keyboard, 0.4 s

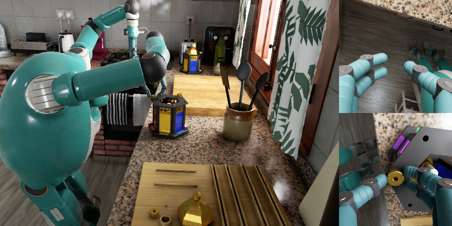R -56 410 1157, 0 100 0, 100 0 -9, 24, tips 0 -21 145, 12 20 147, -12 20 147. L -181 300 1442, 0 100 0, 13 0 -99, 24, tips 0 21 146, 12 -20 146, -12 -20 147. Base. Camera 580, 1 40 92, 100 -3 0

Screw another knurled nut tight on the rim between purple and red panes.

R> a1 f2 e3 x23 thumb 0 18 -11 index 0 -11 -8 middle 0 -10 -7 L> x1
